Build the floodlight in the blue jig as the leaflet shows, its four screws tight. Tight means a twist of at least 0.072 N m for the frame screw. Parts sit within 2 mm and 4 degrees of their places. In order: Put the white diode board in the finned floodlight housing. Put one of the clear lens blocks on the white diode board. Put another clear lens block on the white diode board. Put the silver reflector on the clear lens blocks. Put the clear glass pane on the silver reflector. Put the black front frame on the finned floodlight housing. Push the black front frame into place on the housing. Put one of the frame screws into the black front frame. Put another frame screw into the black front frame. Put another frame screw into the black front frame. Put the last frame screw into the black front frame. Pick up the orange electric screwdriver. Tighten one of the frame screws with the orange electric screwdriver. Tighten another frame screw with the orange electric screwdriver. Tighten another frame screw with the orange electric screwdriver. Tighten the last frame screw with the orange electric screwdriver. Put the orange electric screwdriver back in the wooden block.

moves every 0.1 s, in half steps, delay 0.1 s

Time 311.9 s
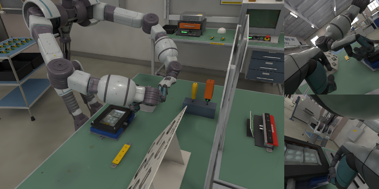C531 R476675500483594529453466582000t524547634i528566635m509555585e398601471 L520663496481582447528557578005t524460633i527424635m509445593e510581638

hold
hold
R498500499498500499500
hold
R498500499498500499500
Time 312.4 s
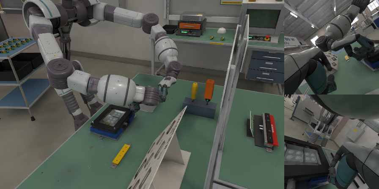C531 R476675500484594529453467582000t524547634i528566635m509555585e398601471 L520663496481582447528557578005t524460633i527424635m509445593e510581638

R498502499498500499500
R498502499498500499500t501503498i500498499
R498502499498500499500t501504498m500500499
R498502499i500497499m500500497
Rt501505498
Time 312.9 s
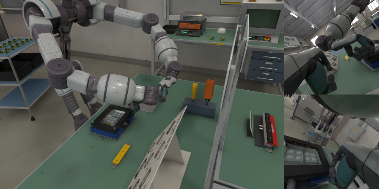C531 R476675500484595527452469582000t524546634i528566635m509555584e397601471 L520663497481582447528557578005t524460633i527424635m509445593e510581638

R500500500t501504497m500501497
R498500499m500501499
Ri500498499
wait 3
Rt501504498m500499501
Rt501502499i500499500m500500501
Rt500499500i500501500m500501500
Rm500501499
R499500497t500499500i500501500
